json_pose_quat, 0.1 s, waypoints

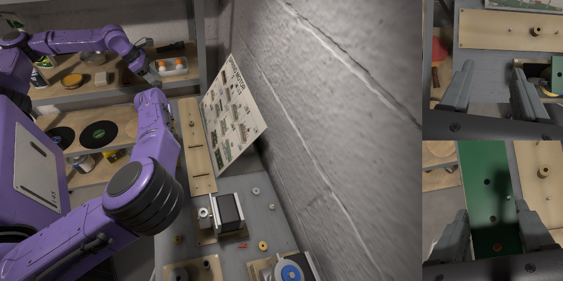R 467 148 152, 16 49 -85, 95 -31 0, 56. L 523 345 188, 45 -22 -87, -43 -90 0, 44. Base. Camera 374 -417 721, 29 54 -79, 87 -49 -2
{"right": {"position": [0.467, 0.148, 0.152], "rotation": [0.159, -0.781, -0.563, -0.217], "gripper": 0.056}, "left": {"position": [0.523, 0.345, 0.188], "rotation": [0.058, 0.942, -0.215, 0.253], "gripper": 0.044}, "base": [0.000, 0.000, 0.000]}

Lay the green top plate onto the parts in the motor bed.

{"right": {"position": [0.452, 0.153, 0.140], "rotation": [0.157, -0.781, -0.565, -0.215], "gripper": 0.047}, "left": {"position": [0.523, 0.344, 0.188]}}
